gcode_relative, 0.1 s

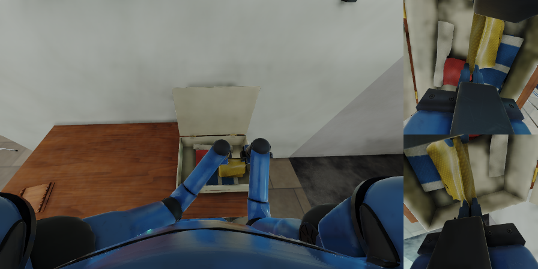R 445 -263 160, 22 2 -97, 98 0 22, 9. L 447 -140 161, 22 -17 -96, -97 0 -23, 10. Base. Camera 104 -3 873, 60 -2 -80, -4 -100 0

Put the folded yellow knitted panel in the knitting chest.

T1 G91 G1 X5.1 Y-0.2 Z-4.3 A0.0 B0.0 C0.0 S4.5
T2 G91 G1 X4.6 Y-0.6 Z-4.6 A0.1 B0.6 C0.0 S5.4
